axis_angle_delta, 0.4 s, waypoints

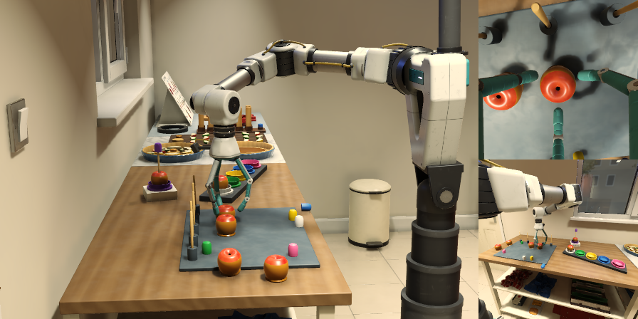R 557 -119 857, 0 0 -100, -62 -79 0, 65, tips 0 -39 199, 33 19 200, -34 20 199. Base. Camera 571 1597 1379, -3 -98 -22, -100 3 -1

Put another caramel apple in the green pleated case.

position: 0.0 0.0 -1.4; rotation: 0.99 0.08 -0.13 0.4; gripper: 6.2; thumb: 0.0 0.1 0.0; index: -0.1 0.0 0.0; middle: 0.1 -0.1 0.0
base: 0.0 0.0 0.0
